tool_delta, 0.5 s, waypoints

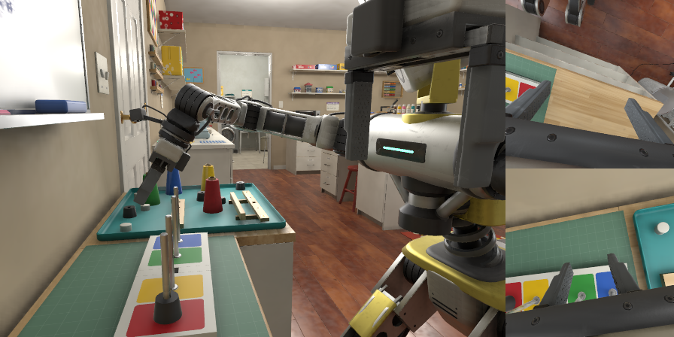R -220 163 617, -50 86 -13, -25 0 97, 52. L 122 36 257, 0 100 0, 31 0 -95, 110. Base. Camera 304, 0 18 98, 100 0 0

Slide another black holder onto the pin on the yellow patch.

R506685565507500490500 L500500500
